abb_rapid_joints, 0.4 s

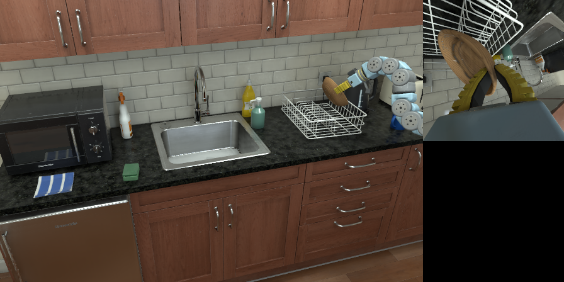R joints -20 8 -11 34 -5 -38 -23, 653 294 262, 55 49 -68, -64 77 3, 5. Torso joints 413. Base. Camera -821 1317 922, 85 -22 -48, -26 -97 -2
MoveAbsJ [-20.0,7.7,-11.0,34.0,-5.1,-38.1,-22.8], vmax, fine, tool0;
g_MoveTo 4.6;
Set_torso [413.0];
Set_base [0.0,0.0,0.0];

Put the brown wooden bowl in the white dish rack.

MoveAbsJ [-20.2,7.7,-10.9,34.0,-5.1,-38.1,-22.8], vmax, fine, tool0;
g_MoveTo 0.3;
Set_base [0.0,-45.7,0.0];
